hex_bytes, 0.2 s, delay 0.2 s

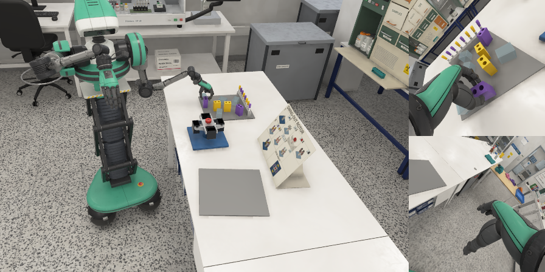R -366 791 1269, 0 100 0, 43 0 -90, 96, tips 15 -12 123, 21 106 124, 4 106 125, -13 107 122, -28 104 102. L 69 1167 1936, 0 100 -1, -99 0 -10, 34, tips 15 -22 124, 23 -71 126, 6 -71 126, -10 -40 66, -22 -39 59. Base. Camera 1245, 3 61 79, 100 -5 0

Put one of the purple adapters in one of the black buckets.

800800800800800800000800800800800800800800800800800800800800800800800800800800800800DD080080E8028017F68028007F2803800800800800800800800800800
